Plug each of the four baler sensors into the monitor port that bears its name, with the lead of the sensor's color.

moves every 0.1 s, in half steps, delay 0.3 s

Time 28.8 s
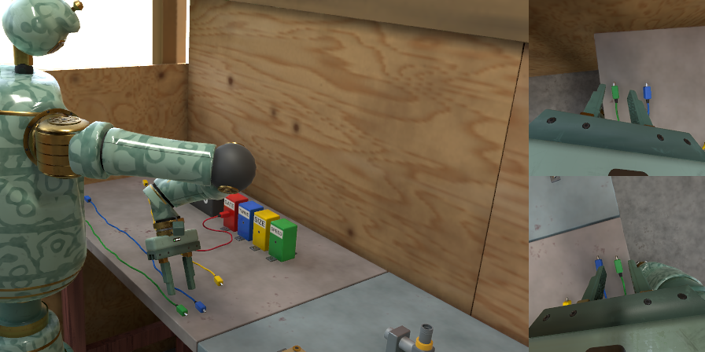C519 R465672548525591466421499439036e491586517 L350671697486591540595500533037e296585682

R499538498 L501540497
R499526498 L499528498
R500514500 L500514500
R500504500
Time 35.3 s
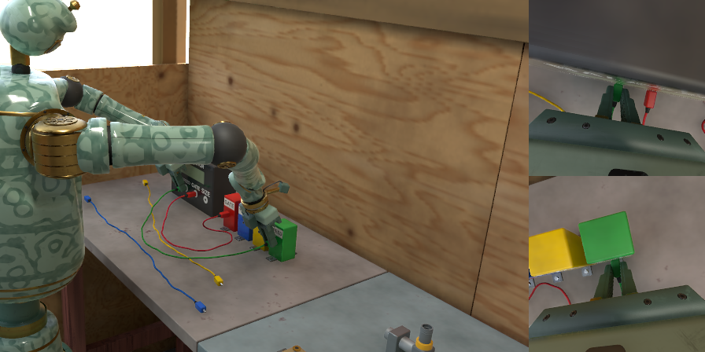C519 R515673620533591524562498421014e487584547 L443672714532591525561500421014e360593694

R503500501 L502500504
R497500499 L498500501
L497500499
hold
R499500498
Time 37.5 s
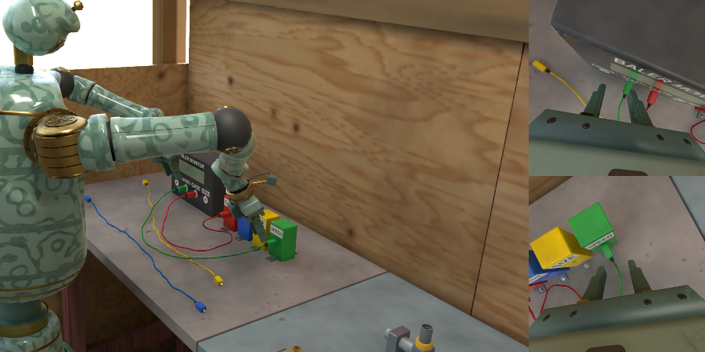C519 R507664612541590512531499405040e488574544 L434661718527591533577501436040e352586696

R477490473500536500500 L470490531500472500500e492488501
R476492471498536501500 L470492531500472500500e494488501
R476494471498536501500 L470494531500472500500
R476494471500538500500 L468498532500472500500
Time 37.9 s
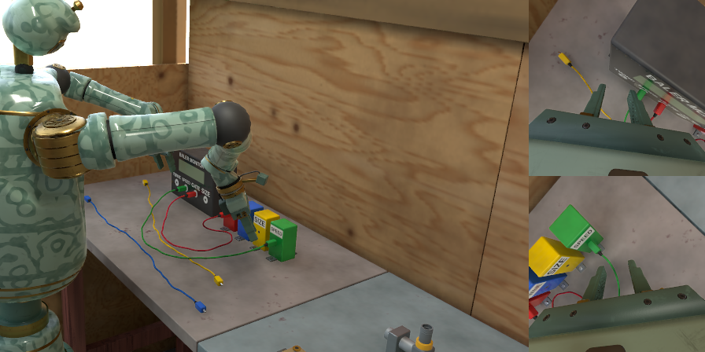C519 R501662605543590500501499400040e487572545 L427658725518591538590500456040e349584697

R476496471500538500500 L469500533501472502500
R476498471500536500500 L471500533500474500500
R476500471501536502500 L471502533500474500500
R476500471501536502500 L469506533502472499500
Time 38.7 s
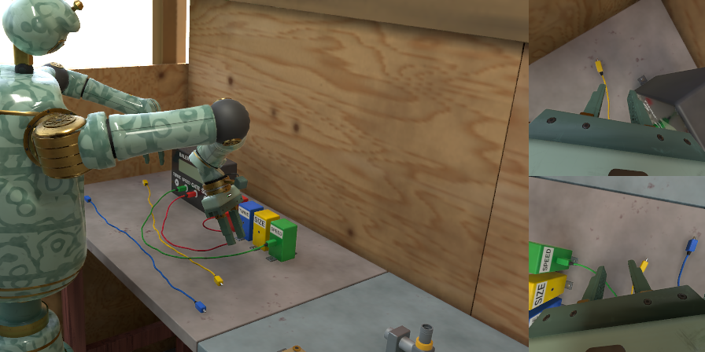C519 R491661594537590479450500413040e487571546 L415659739503590543600500494040e348584697

R477512473500536500500 L474518531501472502500
R480516474500536500500 L476520530500472500500
R482520475500538500500 L479524527500474500500
R484524479500538500500 L484528522500474500500
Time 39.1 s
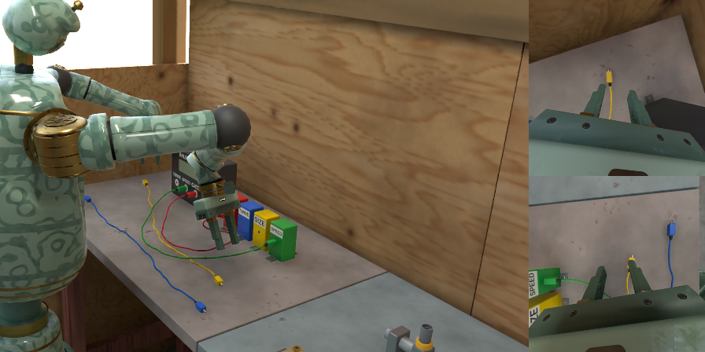C519 R486663587529590468426500432040e488575545 L409663747492590542598500518040e351586696

R488528483500532500500 L486528517502478499500
R493528490500524500500 L492526508502484499500
R498520495500516500500 L495518504
L498506501500498500500
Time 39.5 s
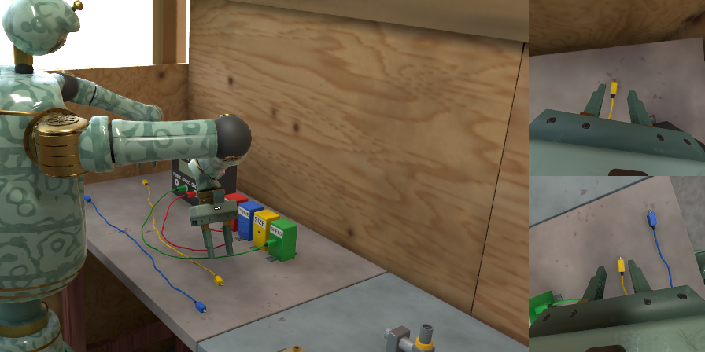C519 R483669583520590462412500453040e488580544 L405669752485590540594500535040e356590695

hold
hold
hold
R498516501500498500495 L500516500500500500495
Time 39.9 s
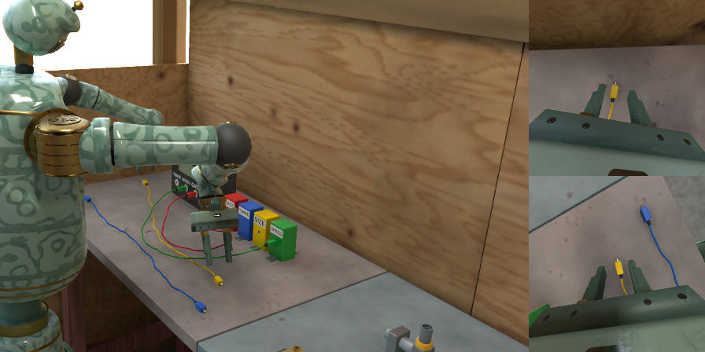C519 R483671583518590461409500458040e488583544 L405670752484590540593500537040e358592695

R498534501500498500489 L499532498500498500489
R498544501501496502500 L499544498
R500548500 L499546498
R499540498502498499500 L499538498e516518493
R500526500 L499524498
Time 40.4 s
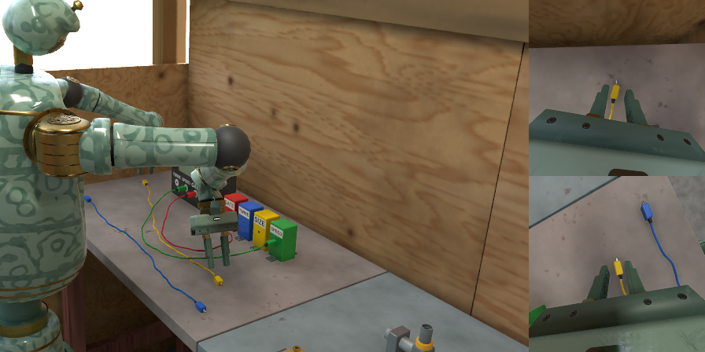C519 R483675583518590461410500457029e488587545 L405675752484590539592500538029e360595693

R498512501 L500510500
R498504501
hold
R499500498500500500471 L499500498499500498471
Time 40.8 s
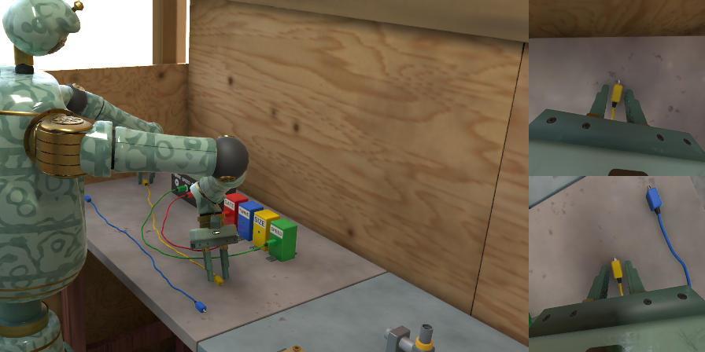C519 R483683583519591462410500455029e487591546 L405682752484590539592500538029e363599692

hold
L500500500500500500500
R500498500
hold
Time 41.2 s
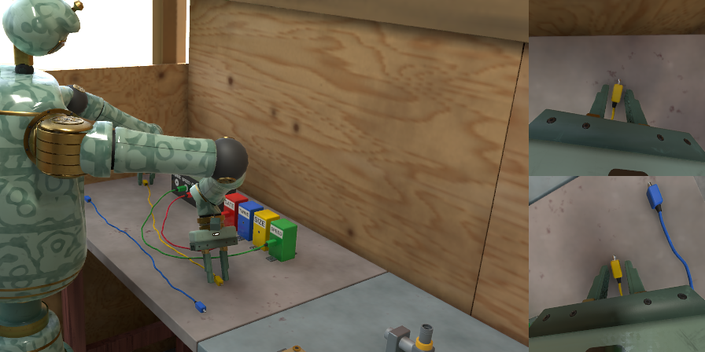C519 R483683583519591462411500455014e487591546 L405683752484591539592500538014e362599692

hold
hold
R500482504500494500500 L495486493500502500500
R500468511500486500500 L493470488500504500500
R500464520500476500500 L494454476500512500500
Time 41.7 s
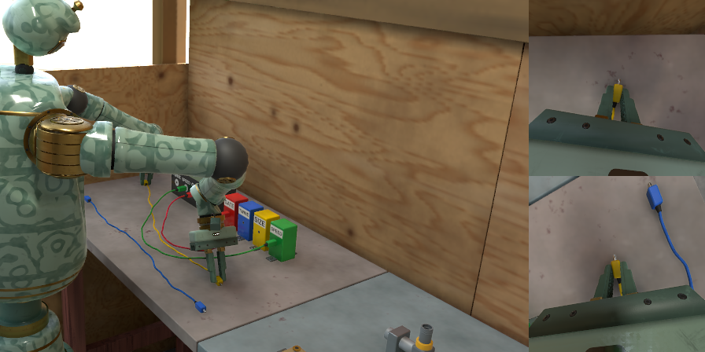C519 R483683583519591462411500455014e487591546 L405683752484591539592500538014e363599692

R500470524500468500500 L498446466500522500500
R502476530500464500500 L507444456498526501500
R503480531500462500500 L516450447498528501500
R506484533500464500500 L523460444500528500500
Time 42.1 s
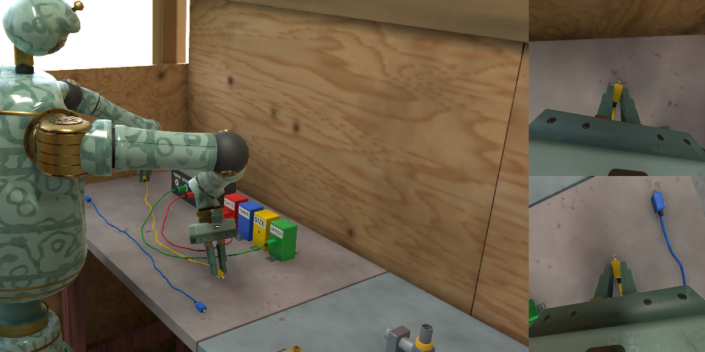C519 R483677586523591465417500444014e487586548 L404676748487590541595500532014e353592695

R504486533502464499500 L529466441500528500500e484476503
R502490534502464499500 L533472442498528501500e494476501
R505490535500464500500 L537476440498528501500
R505492537500464500500 L540480441500528500500
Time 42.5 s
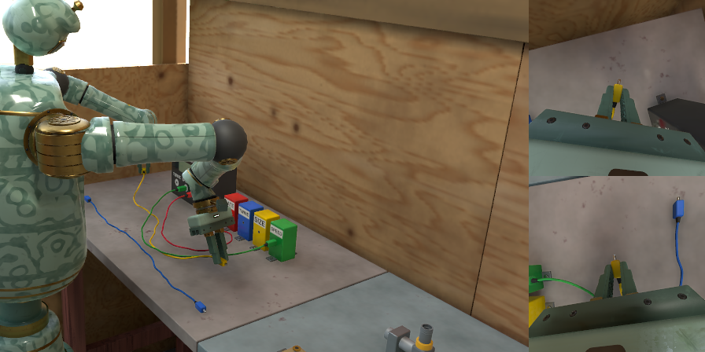C519 R484673593532591473436500423014e486582552 L408666737496590543599499511014e346586697

R505494535500464500500 L540484441500528500500
R505494535502464499500 L541488440500528500500
R507494536502464499500 L544490441500528500500
R507494536500464500500 L544494441500528500500
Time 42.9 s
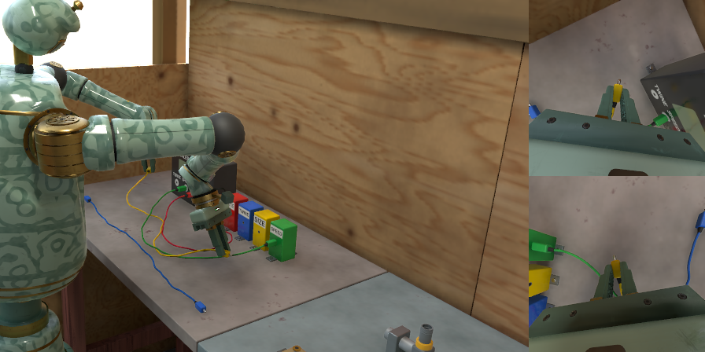C519 R485672601538591482459500409014e484579555 L416661724504590542600500490014e347583697

R505496537500464500500 L545496443498528501500
R505498537502464499500 L547498442497528499500
R506498534502464499500 L548500444499530498500
R508498534500464500500 L548504444500528500500e533500494
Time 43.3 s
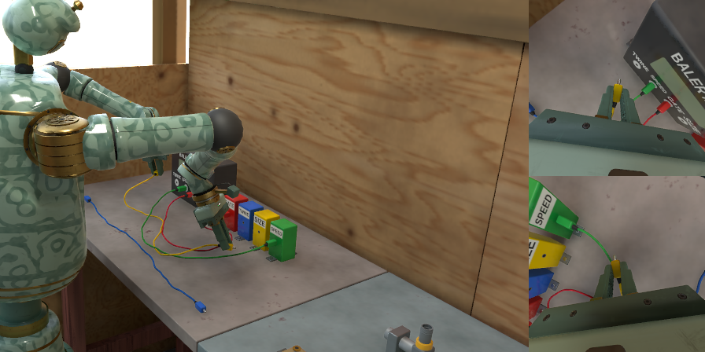C519 R487671610542591495488500401014e483578557 L426659710514591540594500467014e352583696

R509498535500464500500 L548506446500528500500e542500492
R509500535502464499500 L550510450500528500500
R509500535502464499500 L550514450500528500500
R509502535500464500500 L553516451499528498500
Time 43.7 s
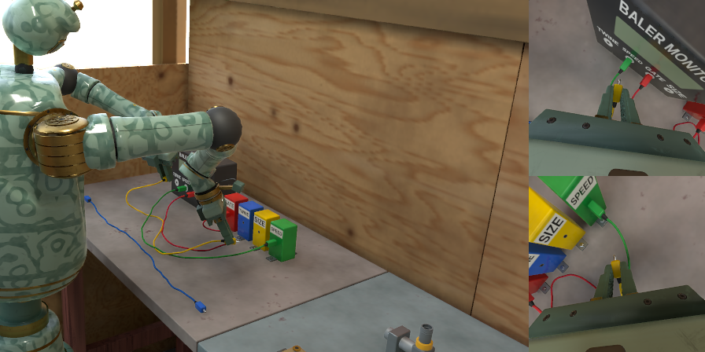C519 R488671617542591505513500401014e483578558 L435660699521591536586500450014e360584695

R510504533500462500500 L552522455499528498500
R513502534502462499500 L550530465499528498500
R514504533502466499500 L548534475499526498500
R516506530500474500500 L536532487500518500500
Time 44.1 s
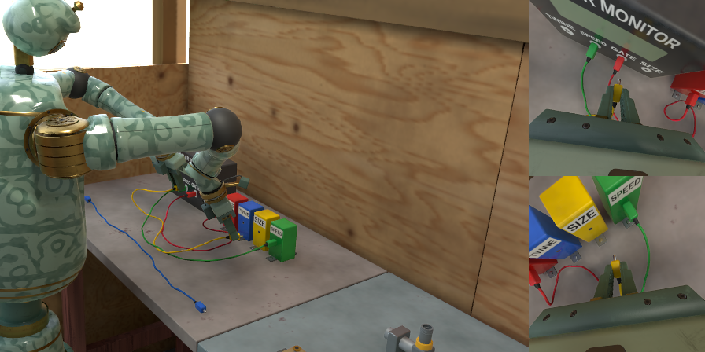C519 R491672626538591518543500410014e483579558 L448664687529591530572500431014e369587692

R518506525500482500500 L521528497502510499500
R511504515500490500500 L510516502
hold
hold
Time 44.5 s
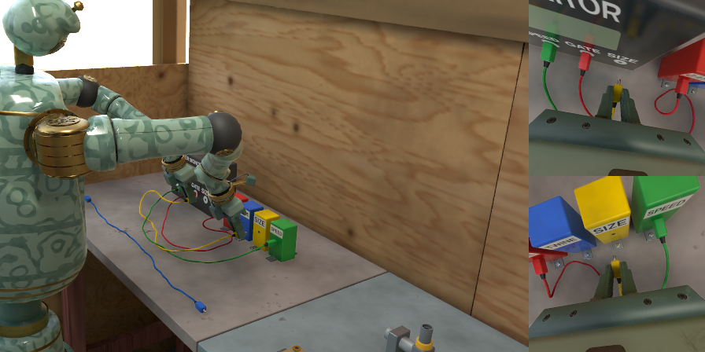C519 R494673632534591525559500419014e482582558 L456671684533591526562500422014e375592689

hold
hold
hold
R514498496499500498500 L503498512498500501500
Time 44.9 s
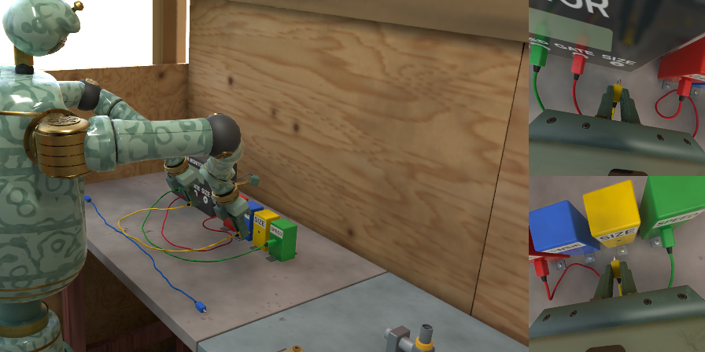C519 R495673633533591526561500421014e482582559 L456672684533591526561500421014e375593689

R529498496499498498500 L507498525
R531498502 L511500526499500503500
R525500507 L515500520
R517500510499500498500 L515498515
R514498511 L514498511
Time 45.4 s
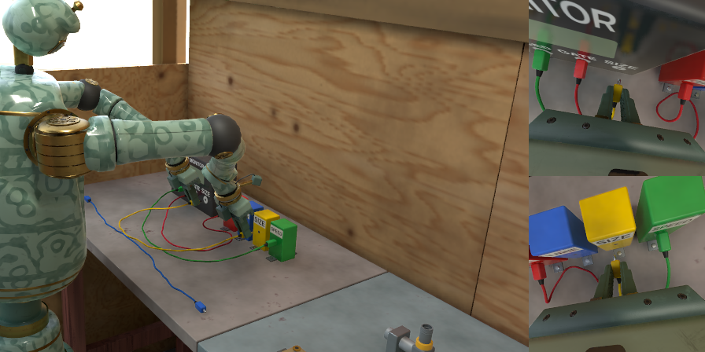C519 R499673632534591526562499421014e483583558 L457672688533591525561500421014e375593688

R514496511 L513498510
R520498515 L517500514e515496494
R522500516 L521500517
R525500517502500499500 L521500519
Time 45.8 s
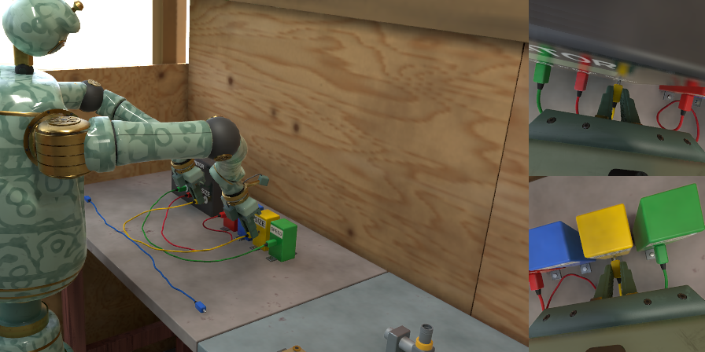C519 R502673634534591525562498421014e482584560 L460672690532592525561500421014e378594687

R525502517 L521500519
R519502513 L518500516
L517500514
hold
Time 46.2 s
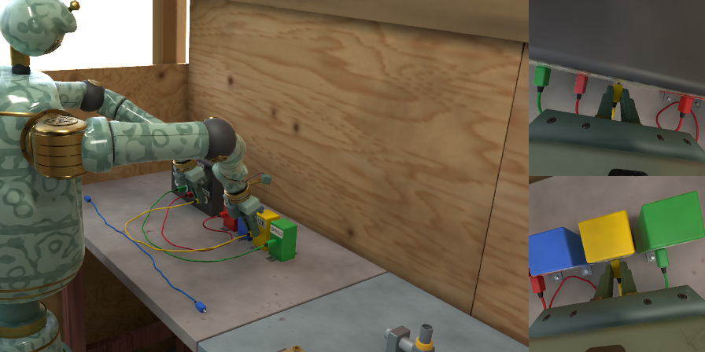C519 R503673635533591524562499421014e481585561 L461672691531592524561500421014e380593686

hold
R513500510 L511500510
R509500505 L507500506
R503500501 L503500503
R499500498 L497498499
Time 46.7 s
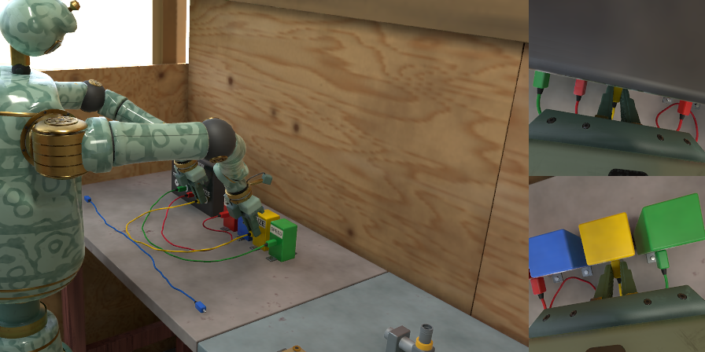C519 R503673635533591524562499421014e481585560 L461672691531592524561500421014e379593686

R497500499
hold
hold
R499498498500500500526 L499498498500500500526
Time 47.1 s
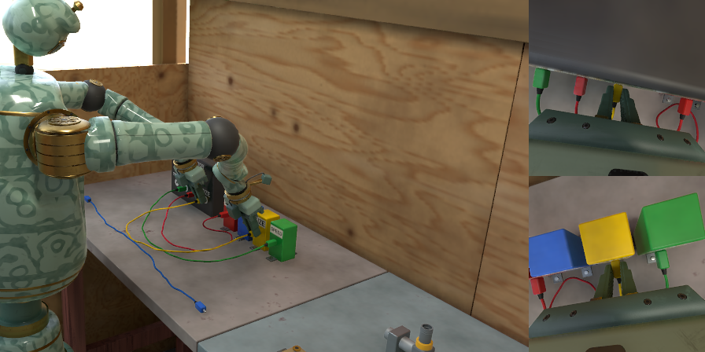C519 R503673635534591525562499421014e482584560 L461672691532591525561500421014e378593687

hold
R499498498
hold
R495490493500502500500 L493490499
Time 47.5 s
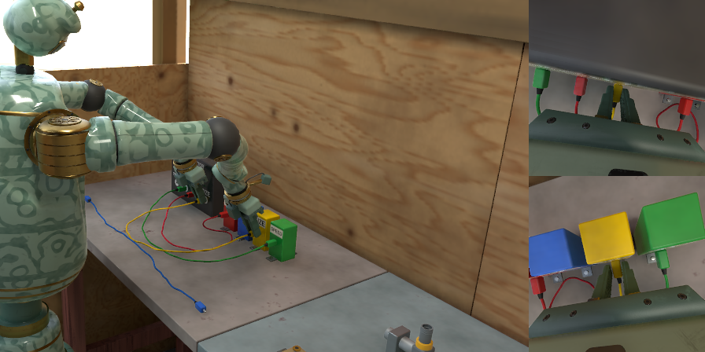C519 R503673635534591525562499422040e482584560 L461672691532591525561500421037e378593687

R488470483500506500500 L485476496500498500500
R479458468500514500500 L467462495500490500500
R475456452500526500500 L446456495500478500500
R474464441500534500500 L432460499500472500500
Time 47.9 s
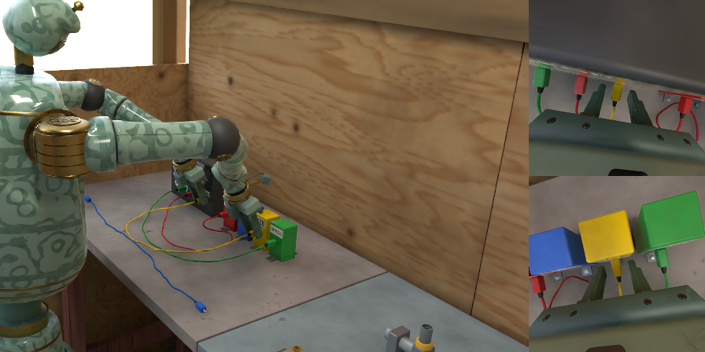C519 R503672634534591525561499421040e483581558 L460671691532591525561500421040e377591688

R473474440500538500500 L425472504500468500500
R476482436500538500500 L423480508501466502500
R477486433500538500500 L423486508501466502500
R477488433500538500500e508486474 L423490508501466502500
